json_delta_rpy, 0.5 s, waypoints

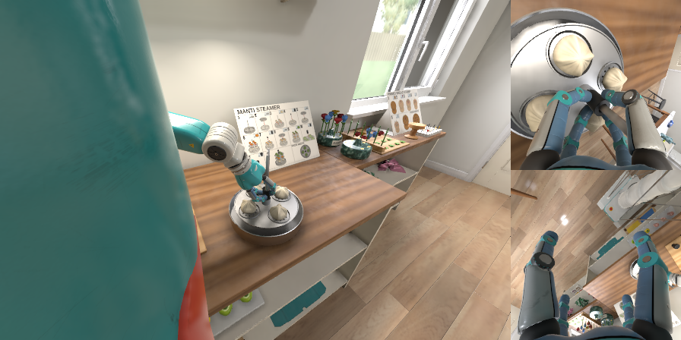R 411 -74 505, 0 0 -100, 0 100 0, 126, tips 0 -73 123, 72 0 123, 0 72 123, -72 0 123. L 346 408 99, 54 -7 -84, 70 60 40, 21, tips 0 20 124, 17 0 122, 0 -14 122, -17 0 123. Base. Head 60 32. Camera 120 78 427, 42 74 -53, 87 -50 0

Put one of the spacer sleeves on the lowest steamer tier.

{"right": {"position": {"x": 0.6, "y": -0.1, "z": -0.2}, "rotation": {"roll": 0.0, "pitch": 0.1, "yaw": 0.0}}, "left": {"position": {"x": 1.3, "y": -1.2, "z": -1.7}, "rotation": {"roll": -0.2, "pitch": 0.1, "yaw": 0.0}, "grip": 0.25, "thumb": {"thumb_x": 0.0, "thumb_y": 5.8, "thumb_z": -0.1}, "index": {"index_x": 6.6, "index_y": 0.0, "index_z": 0.4}, "middle": {"middle_x": 0.0, "middle_y": -6.7, "middle_z": 0.0}, "ring": {"ring_x": -6.6, "ring_y": 0.0, "ring_z": 0.2}}, "head": {"pan": -0.1, "tilt": 0.0}}
